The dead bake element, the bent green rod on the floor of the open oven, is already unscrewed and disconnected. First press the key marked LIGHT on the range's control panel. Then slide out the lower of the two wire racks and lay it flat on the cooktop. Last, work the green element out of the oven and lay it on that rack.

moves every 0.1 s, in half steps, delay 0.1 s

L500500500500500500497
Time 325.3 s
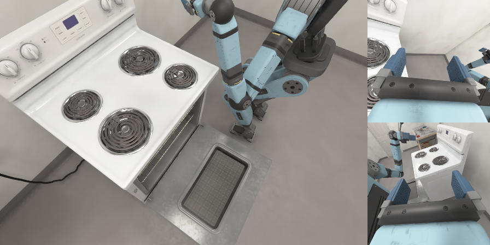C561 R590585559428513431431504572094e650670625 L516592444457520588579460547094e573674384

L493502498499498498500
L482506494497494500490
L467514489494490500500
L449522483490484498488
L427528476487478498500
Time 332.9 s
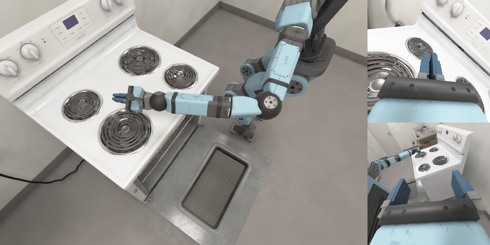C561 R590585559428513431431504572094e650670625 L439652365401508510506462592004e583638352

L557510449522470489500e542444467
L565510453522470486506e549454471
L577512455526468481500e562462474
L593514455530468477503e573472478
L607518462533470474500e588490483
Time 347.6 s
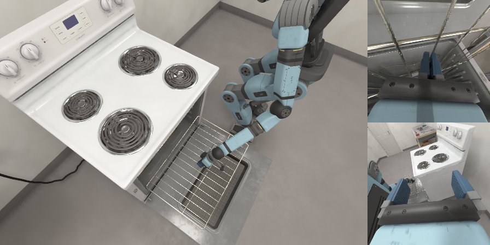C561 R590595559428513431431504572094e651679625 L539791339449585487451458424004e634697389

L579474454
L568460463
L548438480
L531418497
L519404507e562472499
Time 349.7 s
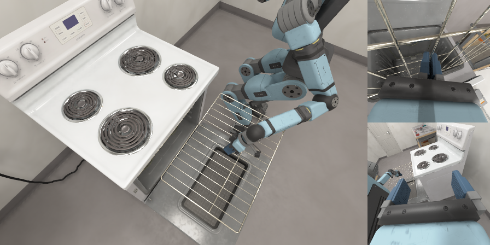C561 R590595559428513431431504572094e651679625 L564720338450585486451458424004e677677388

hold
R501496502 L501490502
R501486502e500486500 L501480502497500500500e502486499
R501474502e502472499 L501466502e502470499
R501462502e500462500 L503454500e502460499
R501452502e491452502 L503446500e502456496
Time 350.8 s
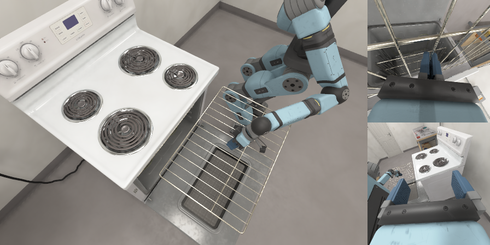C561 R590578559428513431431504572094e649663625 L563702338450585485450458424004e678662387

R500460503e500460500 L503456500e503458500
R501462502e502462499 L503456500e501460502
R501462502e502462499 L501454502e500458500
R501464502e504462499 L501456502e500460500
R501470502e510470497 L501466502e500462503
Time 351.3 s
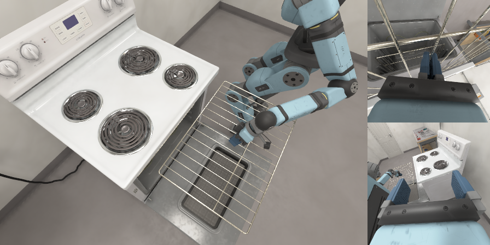C561 R590566559428513431431504572094e649652625 L564691338450585485450458424004e678650387

R501484502e510484497 L501480502e498478504
Le498494501
hold
hold
hold
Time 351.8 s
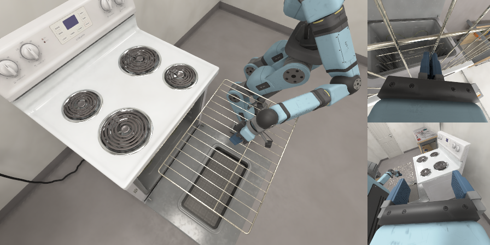C561 R590564559428513431431504572094e651648625 L563689338450585486450458424004e677646388

L503490500
L501482502
L500468503
L497448505e498496494
R503500503 L491430508e487514503
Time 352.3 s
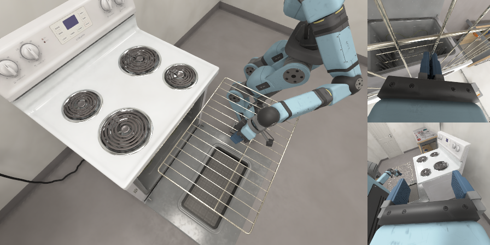C561 R590563559428513431431504572094e650648625 L563684338450585485451458424004e678645387

L475418516e475514492
L458418525
L436438533
L421462543
L412480548
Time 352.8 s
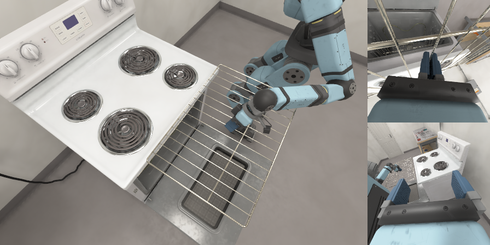C561 R590563559428513431431504572094e650648625 L552667345451586484451458424004e670647382

L408492549e418528478
L406498550
L408498552
L409498551
L409498551
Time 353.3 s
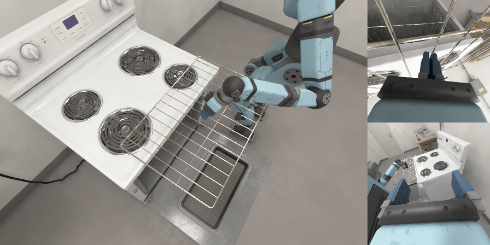C561 R590563559428513431431504572094e650648625 L526667358451586485451458424004e647654376

L409498551
L409498551e406514501
L409498551e407512505
L409498551
L409498551
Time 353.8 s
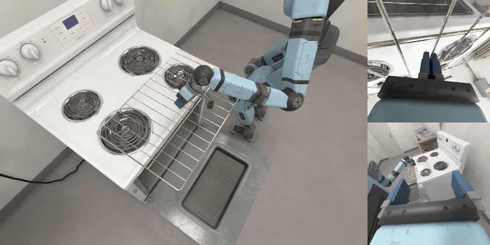C561 R590563559428513431431504572094e650648625 L499668372450585485451458424004e621657374

L409498551
L409498551
L409498551
L409498551
L409498551
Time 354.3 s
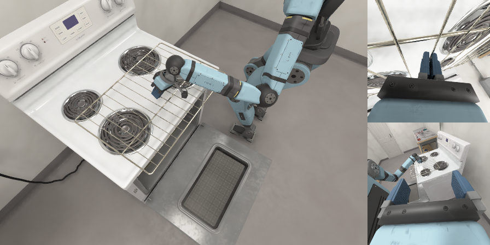C561 R590563559428513431431504572094e650648625 L473670385451586485451458424004e595656378

L411498549
L417498547e418490543
L433500538
L451506531
L470512520
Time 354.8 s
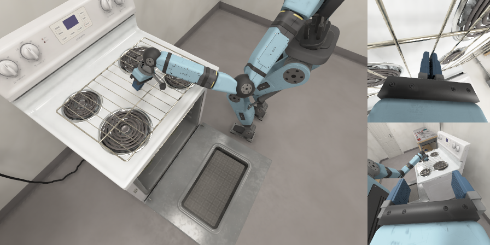C561 R590564559428513431431504572094e650648625 L451672397450585485451458424004e572653387

L486518512
L495522507
L500522503
L501520502
L504516502
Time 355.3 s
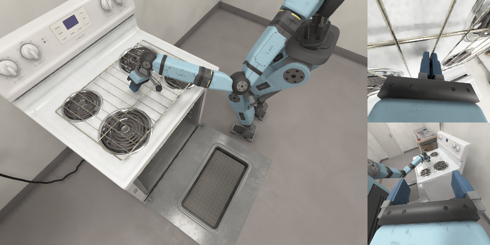C561 R590564559428513431431504572094e651648625 L447679399450585485450458424004e568654391

L504506502
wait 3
L503498500
L500504500500500500511
hold
hold
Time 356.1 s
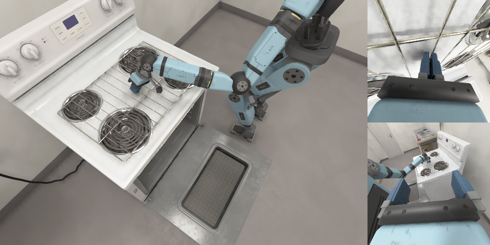C561 R590563559428513431431504572094e651648625 L447681399450585485451458424004e569654392

hold
L501504502
L505494503
L509480508
L516456513
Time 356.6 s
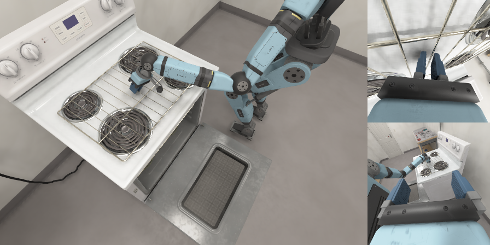C561 R590564559428513431431504572094e651648625 L448680400450585485450458424015e569654392

L524440516500502500500
L538434507499508498500
L552436493496518495500
L566452470493530495500
L579470448491542492500e572480431
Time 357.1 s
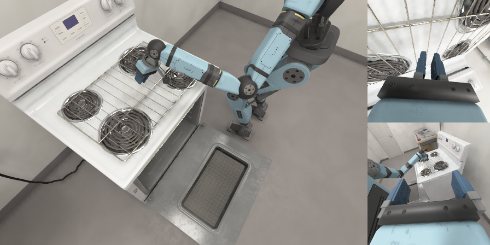C561 R590564559429513431431504572094e651648625 L458664400450586488442457431015e574652385

L589480435488550492500e585478428
L595486430488554492500e592474430
L599492432488554492500e599474440
L603494436488552492505e602476453
L610496444488550495500e608482463
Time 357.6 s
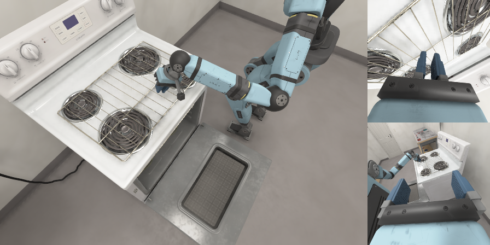C561 R590563559428513431431504572094e650648625 L484659383453588502415456471015e598646366

L615500453489550496507e614484474
L618506463492548499500
L619508470494544500505
L620510474494544500500
L620514477493544501506
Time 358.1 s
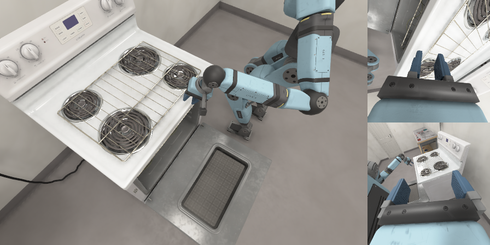C561 R590563559429513431431504572094e651648625 L516660372458590514411457515030e630642360

L617526477493542501500e613494528
L611542479494538500500e599518552
L589566485496532501500e581518552
L565586490496524501500e561508540
L539606493497516500500e534514531
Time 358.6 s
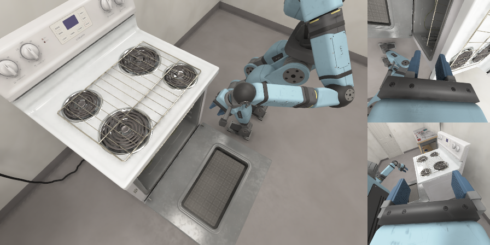C561 R591563559428513431431504572094e651648625 L545672367464590523423457548036e658641369

L517618499499508498503e510526531
L503620503e495534531
L495620504500500500500e486538530
L494620502e481540530
L495620504e475538529
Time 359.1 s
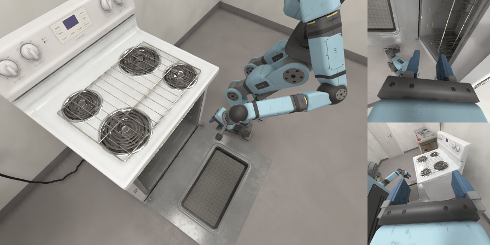C561 R590563559428513431431504572094e650648625 L548705368466591525426458552039e661649378

L495618504e472536529
L494612505e468536527
L495596504e470530523
L497576503e474524519
L498552501
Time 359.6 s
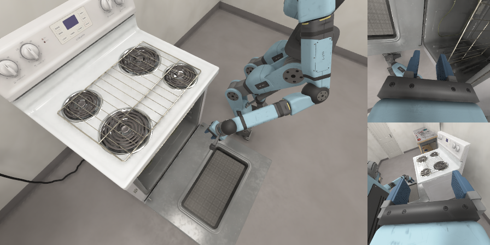C561 R590563559428513431431504572094e650648625 L546735369465591525426458552039e653659386

L498532501
L498514501
hold
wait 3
R500502500 L500502500
R500508500e500508500 L500508500e498508501
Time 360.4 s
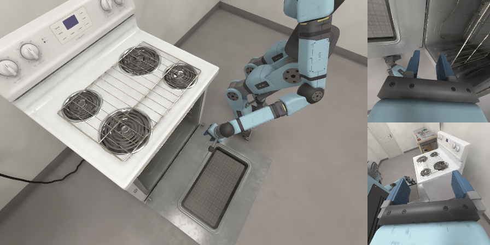C561 R590563559428513431431504572094e650648625 L546741369465591524426458552039e650661387

R500516500e499518498 L500518500e500518500
R500526500e497526500 L500526500e500526500
R500534500e498532501 L500532500e500534500
R500540500e500540500 L500540500e500540500
R500546500e504546499 L500548500e498542501
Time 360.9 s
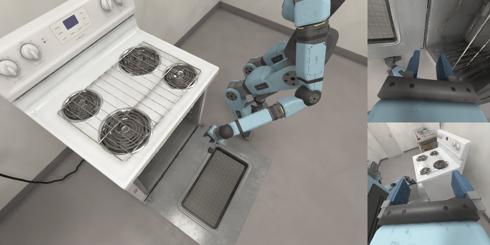C561 R590569559428513431431504572094e651654625 L546747369465591524426458552039e649667388

R500550500e509548498 L499550498e496544501
R500548500e507546499 L500546500e497542503
R500542500e502542499 L500542500e498540501
R500536500e497538500 L500536500e500538500
R500538500e498538501 L500538500e500538500
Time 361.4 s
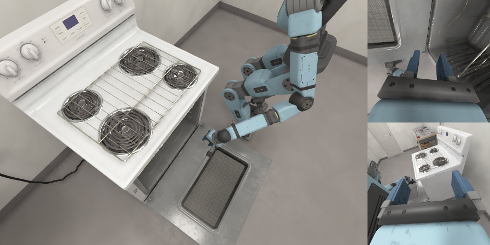C561 R590582559428513431431504572094e652667624 L546760369465591524426458552039e649679388

R500540500e501540502 L500540500e500540500
R500540500e498540501 L500540500e500540500
R500540500e500540500 L500540500e500540500
R500538500e500538500 L500538500e500540500
R500536500e497538500 L500536500e500538500
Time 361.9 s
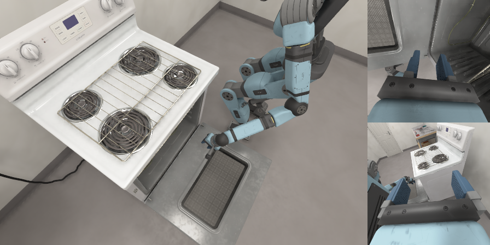C561 R590593559428513431431504572094e652678624 L546771369465591524426458552039e649690388

R500536500e497538500 L500536500e502538499
R500540500e500540500 L500540500e500540500
R500540500e498540501 L500540500e500540500
R500540500e498540501 L500540500e500540500
R500542500e500540500 L500542500e500540500
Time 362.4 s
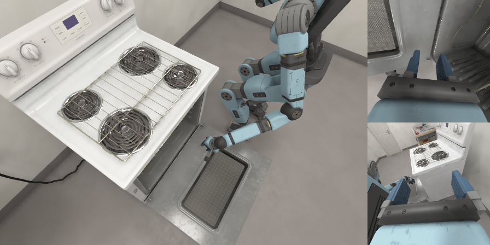C561 R591604559428513431431504572094e652689624 L546782369465591524426458552039e649701388

R500542500e500540500 L500542500e500540500
R500540500e498540501 L500540500e500540500
R500540500e500540500 L500540500e500540500
R500538500e498538501 L500538500e500540500
R500540500e500540500 L500540500e500540500
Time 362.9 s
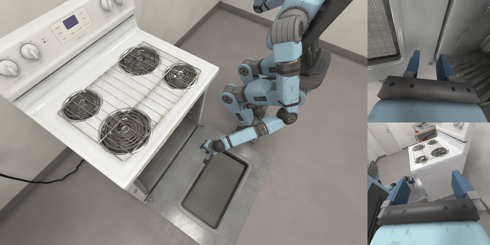C561 R591616559428513431431504572094e652700624 L546794369465591524426458552039e649713388

R500542500e502542499 L500542500e500540500
R500540500e500540500 L500538500e500540500
R500536500e496536501 L500536500e500540500
R500534500e494534502 L500534500e502538499
R499526498e490528503 L500528500e503536497
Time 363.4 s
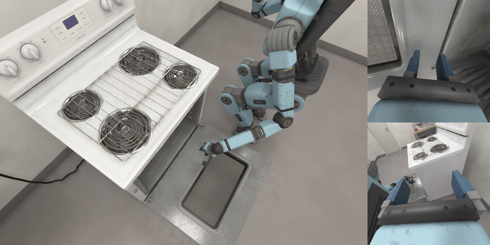C561 R591627559428513431431504572094e652711624 L546805369465591524426458552039e649724388

R500518500e491518502 L500518500e503524497
R500510500 L500508500e502510499
hold
hold
hold
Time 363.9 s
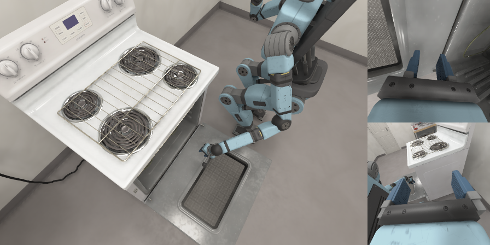C561 R590631559428513431431504572094e650716625 L546809369465591524426458552039e650729387

hold
R500500500 L498502501
L492504509
L483508517
L466514531
L452522546
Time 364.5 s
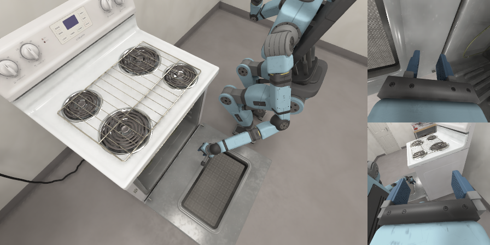C561 R590631559428513431431504572094e650716625 L543810372465591524426458552039e648730388

L441526558e450530527
L432528565e442534534
L426528571e436530533
L425528572e433528536
L425524572e433524538
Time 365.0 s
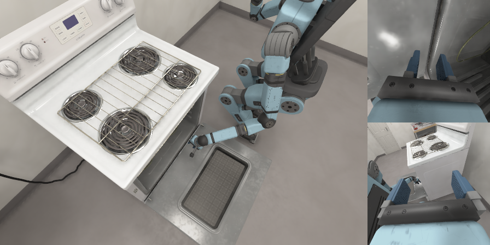C561 R590631559428513431431504572094e650716625 L525818389465591524426458552039e634738395

L426520571e433522538
L425514572e431518540
L426512571e431514540
L434508561e436510536
L443506551e448508531
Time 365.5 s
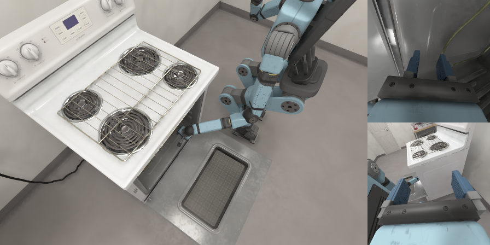C561 R590631559428513431431504572094e650715625 L504822409465591524426458552039e614743406

L460504536e461504522
L477502522e476500515
L489500512e490500506
Le497502503
hold
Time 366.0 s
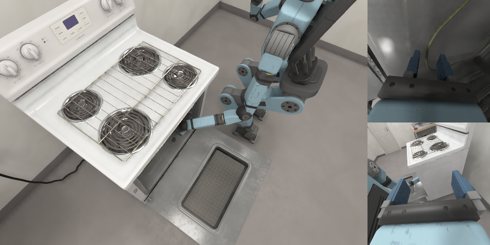C561 R590631559428513431431504572094e650716625 L496823416466591524426458552039e605744412

hold
hold
hold
L502502499
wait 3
L497508503500500500496
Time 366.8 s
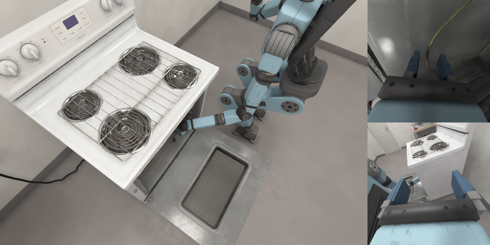C561 R590631559428513431431504572094e650716625 L496823416465591524426458552039e605744412

L494518505500500500490
L490526506
L488532508500500500495
L488528508
L494522505
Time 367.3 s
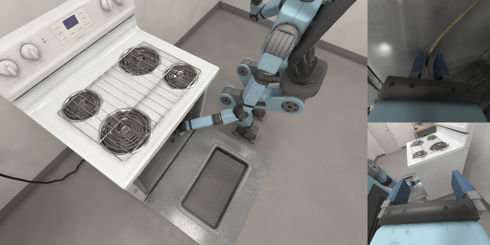C561 R590631559428513431431504572094e650716625 L494830418465591524426458552026e600744414

L497510503
hold
hold
L501500502500500500474
hold
hold
